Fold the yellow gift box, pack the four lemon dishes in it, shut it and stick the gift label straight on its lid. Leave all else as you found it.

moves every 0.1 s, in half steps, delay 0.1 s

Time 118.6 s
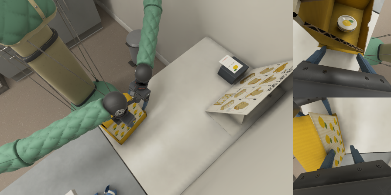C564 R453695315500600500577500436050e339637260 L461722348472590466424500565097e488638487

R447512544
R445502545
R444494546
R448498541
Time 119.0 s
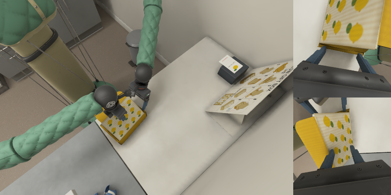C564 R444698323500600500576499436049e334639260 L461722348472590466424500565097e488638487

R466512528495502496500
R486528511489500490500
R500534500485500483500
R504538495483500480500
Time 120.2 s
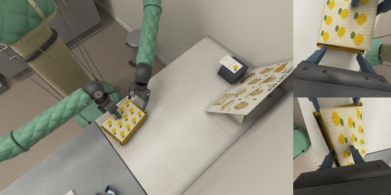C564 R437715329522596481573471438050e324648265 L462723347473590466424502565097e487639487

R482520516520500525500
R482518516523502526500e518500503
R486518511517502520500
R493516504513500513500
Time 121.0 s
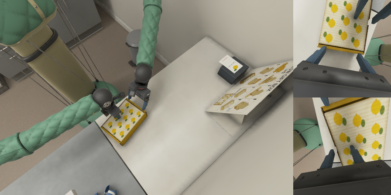C564 R433722332500600500576500435050e327648266 L462723347473590465424502565097e487639487

R499442498500510500497 L514440531506500499491
R501440495500520500500 L535418542496498490500
R499460494500526500496 L553428552491498482494e518446564
R498474492500530500500 L570458558488498477500
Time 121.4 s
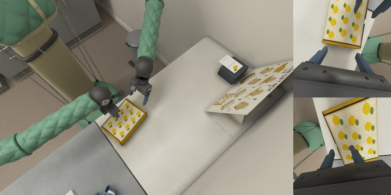C564 R433714331500600500571500429048e327647265 L466713352475591466424503564088e490633494

R499480487500532500500 L584480557484496474496
R500484481500532500500 L591496557482496471500
R503486477500530500497 L590498555482496471496
R503490475500532500500 L593498556482496471500
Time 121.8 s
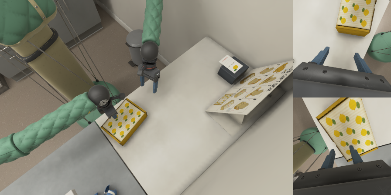C564 R433709329500600500551500414043e324648265 L485708366495589454425527561075e489623514

R502492476500532500500 L590496555483496473496
R502492476500532500500 L591498557485496472500
R502492476500530500497 L590496555485496472495
R502494476500532500500 L588496556482496471500
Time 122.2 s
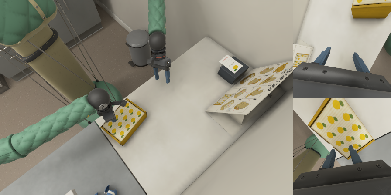C564 R434708324500600500533500406043e322649266 L502708376511583445430545555071e486619525

R502494476500530500500 L586494553482496471496
R502494476499530498500 L590496555483496473500
R502494476499532498497 L590496555483496473496
R502494476500532500500e504502502 L590496555484496470500
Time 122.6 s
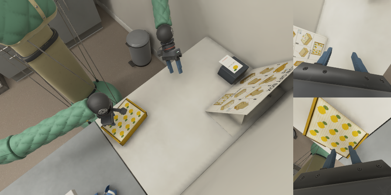C564 R435707319500600500511500401040e320650266 L521707388528572436440565547062e481616536

R502492476500530500500 L587496555484496470496
R503492475500530500500 L589496554482496471500
R503494477500530500496 L588496552483496473495
R502494476500532500500 L587496555483496473500
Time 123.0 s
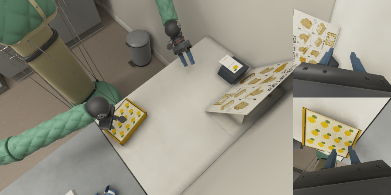C564 R436706313500600500485500401033e318651267 L543707401545554429456583535049e470623544

R502492476500532500500 L590496555482494471496
R502494476500530500500 L590496555482494471500
R503492475499530498500 L588496556482494471496
R503494475499532498500 L591496557482496471500
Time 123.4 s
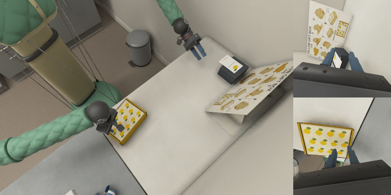C564 R437705308500600501463500407033e317652268 L563706412555535425473593524041e456641544

R502492476500532500497 L589502553483496473496
R502494476500528500500 L584518542489496481500
R501492471500526500500 L575542531494496490497
R502492468500516500500 L553552510
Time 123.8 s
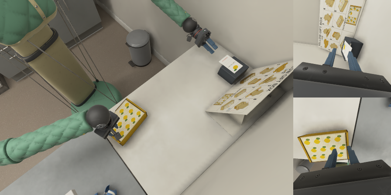C564 R438703303500600500444500417030e316653269 L581710423561519423488598514034e452654532

R504490467 L525552494499498498500
R501492478 L508530490
R498496492
L497494499
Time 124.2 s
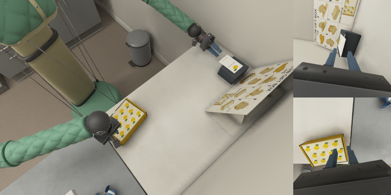C564 R439702298500600500440500420030e316652268 L587719423562518423489598513034e453658525

hold
L497496499
hold
R499500498 L498496497
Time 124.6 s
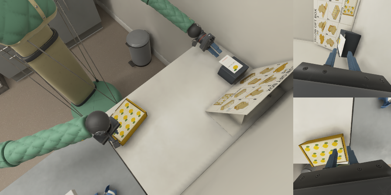C564 R439702298500600500440500420030e316652268 L587719423562518423489598513034e453658525

L497494495
hold
hold
hold
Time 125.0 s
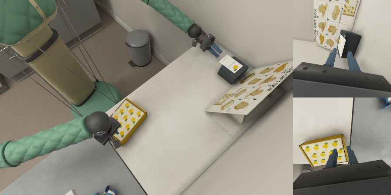C564 R439703298500600500440500420030e316652268 L587719422562518424489598513034e453658524

L509500485500500500496
L522502470500500500492
L528504462
L527504464501500497500
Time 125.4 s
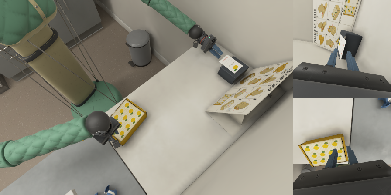C564 R439702298500600500440500420030e316652268 L590720418562518423489598513026e457659518

L514500477
L503496493
hold
L497494502500500500474
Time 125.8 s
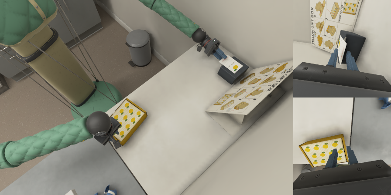C564 R439703298500600500440500420030e316652268 L594720414562517423490599514026e458659515

hold
hold
hold
hold
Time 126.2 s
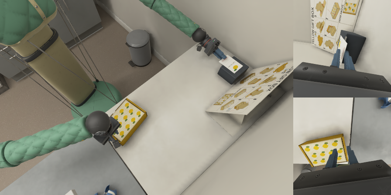C564 R439702298500600500440500420030e316652268 L593720414562517423489599514003e458659514

hold
hold
hold
hold
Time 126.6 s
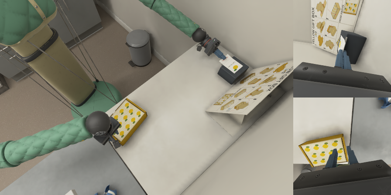C564 R439703298500600500440500420030e316652268 L594720414562517423490599513000e458659514

hold
hold
Le499510479
Le494516475
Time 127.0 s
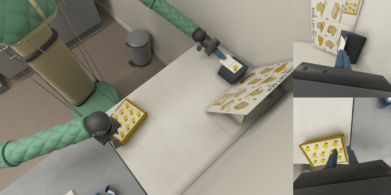C564 R439703298500600500440500420030e316652268 L594720414562517423490599513000e458660514

Le492518472
Le492518472
L494492501
L490480506
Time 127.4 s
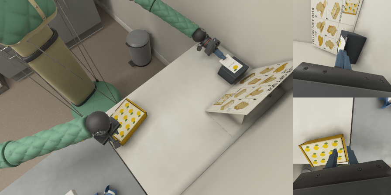C564 R439703298500600500440500420030e316652268 L594720414562517423490599513000e455663512

L486466511
L487460513
L488458512
L487460510
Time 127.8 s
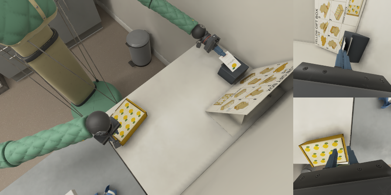C564 R439702298500600500440500420030e316652268 L592714416562517423489599514000e454661518

L479454501500498500500
L458446481
L433452463500498500500
L413470450499496498500
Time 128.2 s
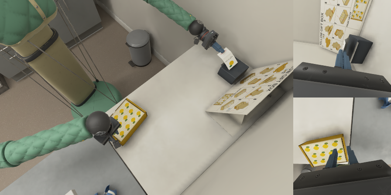C564 R439703298500600500440500420030e316652268 L584704414563518424489598514000e451657528

L404490446499496498500
L402498443500496500500
L402498440
L405498443500498500500
